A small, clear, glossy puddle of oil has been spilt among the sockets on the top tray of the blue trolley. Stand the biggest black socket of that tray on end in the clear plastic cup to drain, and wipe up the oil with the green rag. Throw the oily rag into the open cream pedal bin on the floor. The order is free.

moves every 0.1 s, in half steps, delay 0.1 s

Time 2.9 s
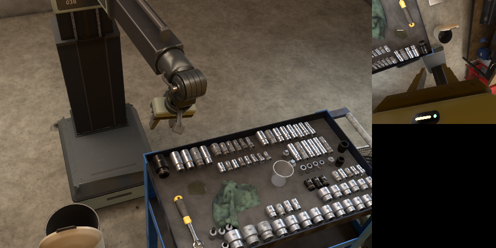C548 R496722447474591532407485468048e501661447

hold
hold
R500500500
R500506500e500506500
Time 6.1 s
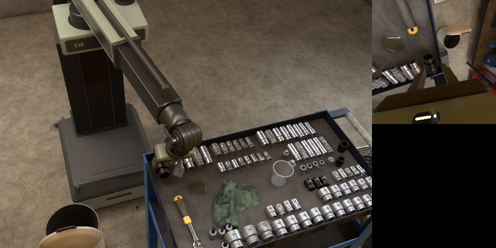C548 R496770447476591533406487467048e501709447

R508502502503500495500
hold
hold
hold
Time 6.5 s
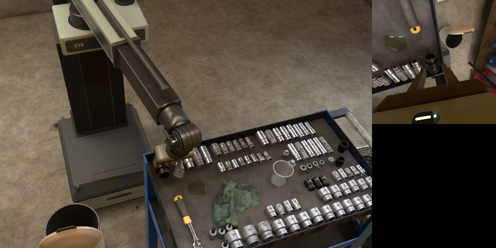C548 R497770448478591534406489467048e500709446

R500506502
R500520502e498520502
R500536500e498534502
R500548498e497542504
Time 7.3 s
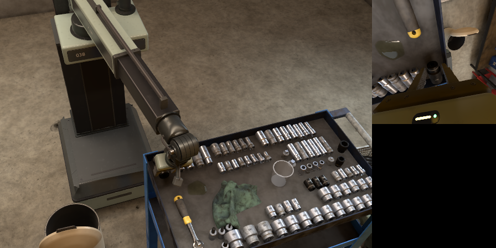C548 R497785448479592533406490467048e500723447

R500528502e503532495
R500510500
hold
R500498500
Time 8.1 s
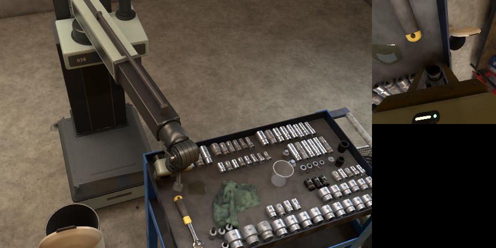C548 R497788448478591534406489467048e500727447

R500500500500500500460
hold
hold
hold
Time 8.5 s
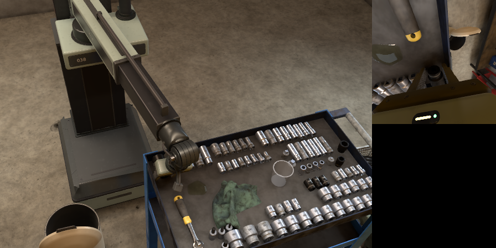C548 R497788448478591534406489467048e500727447

hold
R500500500500500500465
hold
hold
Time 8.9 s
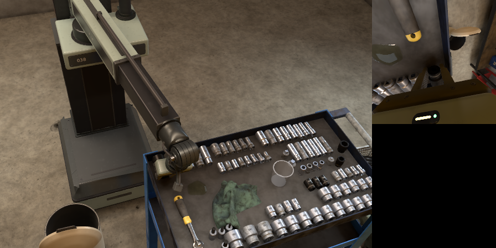C548 R497788448478591534406489467035e500727447

hold
hold
R500496500
R500486500e500486500
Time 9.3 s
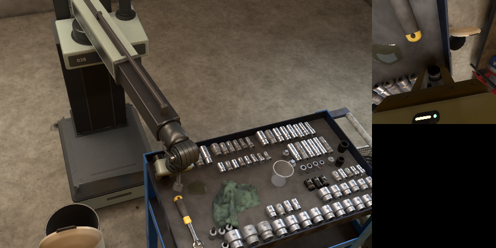C548 R497788448478592534406489467035e500727447

R500472502e500472500
R500456502e501462496
R500442500e506456489
R500436500e507454485
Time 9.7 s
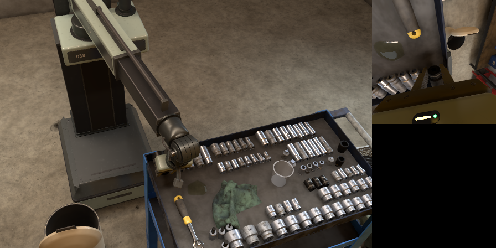C548 R497780448477591534406489467035e500719446

R500440500e504456491
R500444500e501456496
R500444502e500456498
R500444502498500498500e501458496
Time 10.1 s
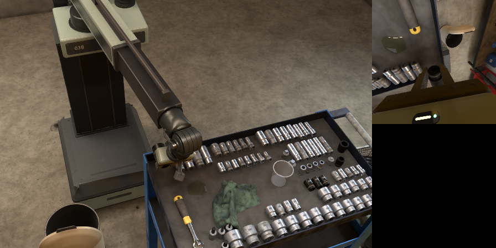C548 R497770448477591535406489467035e501709446

R500442500e501456494
R498444500e501456496
R500446500e500456500
R500452502e499456504
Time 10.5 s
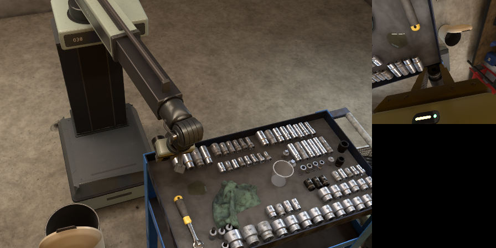C548 R497760448477591535406489467035e501699446

R500464502e497464505
R500482500
hold
hold
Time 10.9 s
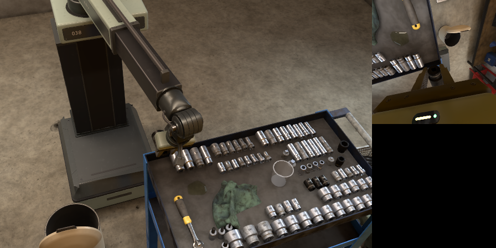C548 R497756448478591534406490467035e500695446

hold
hold
R514502501494500501500
R531508498483498503500
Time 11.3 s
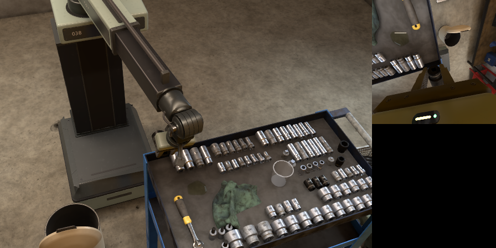C548 R498756447478592532406489468035e501695447

R551510498475496503500
R566512499469496502500
R570510498465496501500
R572506497464496499500
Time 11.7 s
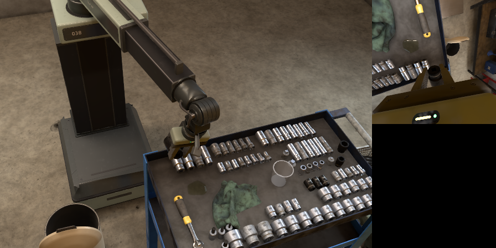C548 R511759447476597509407480468035e513694461

R572500497464494495500
R572496497465494493500
R574490497465494493500
R576486497465492491500
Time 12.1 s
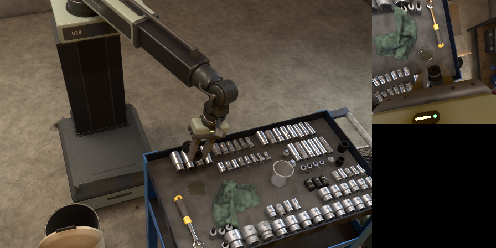C548 R527759446481596481407476471035e524694477

R576482497466492489500
R578476498466492487500
R578472500468490485500
R576468499468490485500
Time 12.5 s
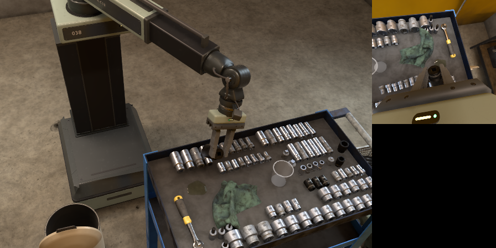C548 R544754446492590457407478471035e531694491

R578464500469490483500
R580460500469490481500
R582456499470488479500
R582452501470486479500
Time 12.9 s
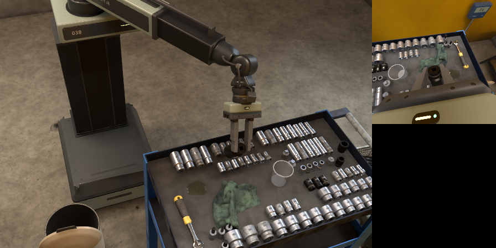C548 R562746445508578437407484468035e537694503

R581448503472486480500
R581444503472486478500
R583440503474484478500
R583438503474484478500
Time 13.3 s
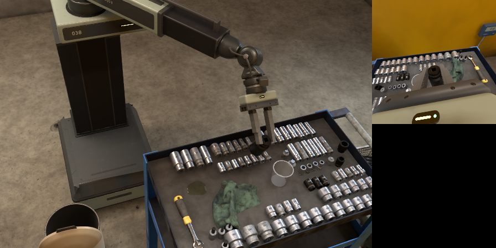C548 R580735446526560425408492461035e542694511

R581440505478484477500
R576442506480482477500
R563450503483484482500
R544462503488490487500
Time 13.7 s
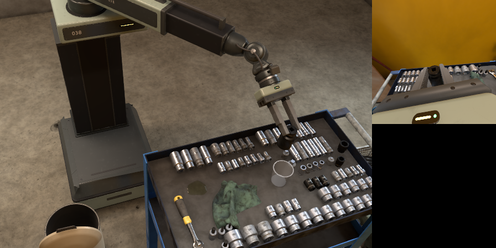C548 R596724447544544421413499451035e546694513

R524476503493494494500
hold
hold
R498498500498500498500
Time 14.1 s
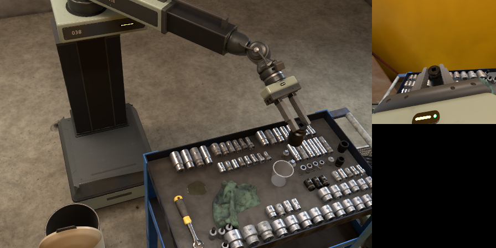C548 R599721447547540421414500449035e547694513

hold
hold
R500498502498500500500
R500504502e502510502
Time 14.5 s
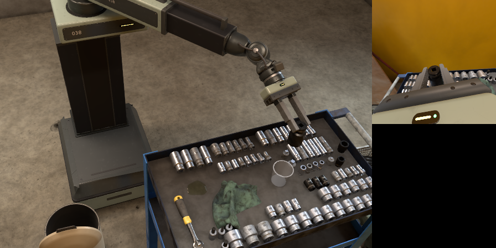C548 R599721447547540421414500449035e547694513

R500518500e500522502
R500532500e500534500
R498544500e500542500
R498554502e502544498
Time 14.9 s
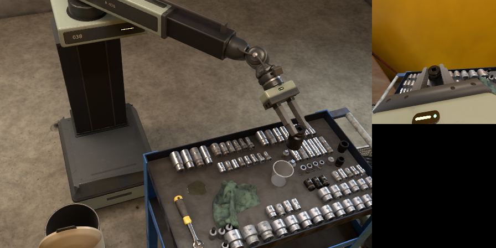C548 R599728447547540421414500449035e547701513

R498552502e502544498
R500548502e502544500
R500546502e502544500
R500546502e502544500
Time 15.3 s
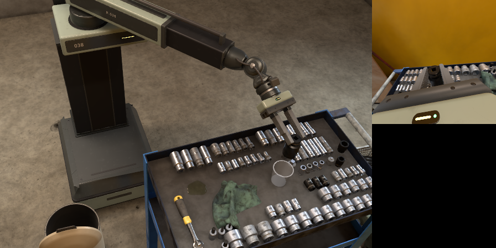C548 R599739447547541421414500449035e547711513

R500546500e500542500
R498546500e500544500
R498544502e500544502
R500536502e499544504
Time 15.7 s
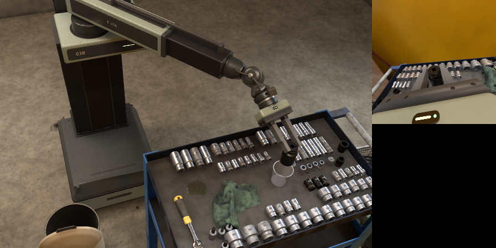C548 R599748447547541421414500449035e547721513

R500524502e499536504
R500510502e500516502
hold
hold
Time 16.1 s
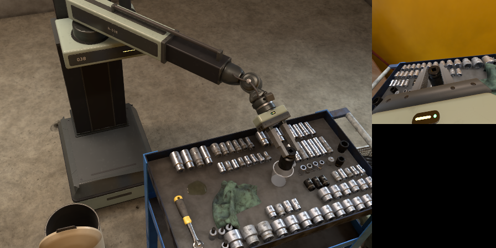C548 R599752447547539421414500449035e547726514

R498496500
hold
hold
R498498498
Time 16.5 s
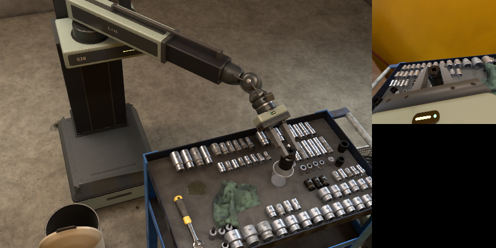C548 R599752447547539421414500449035e547726513

R497498495
hold
R498496500
hold
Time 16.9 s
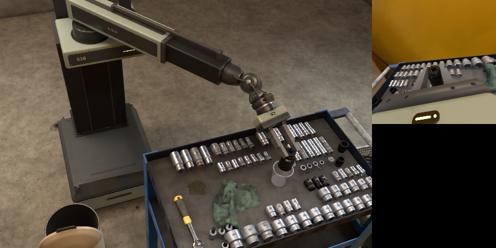C548 R599752446547539421414500449035e547726513

hold
hold
hold
hold
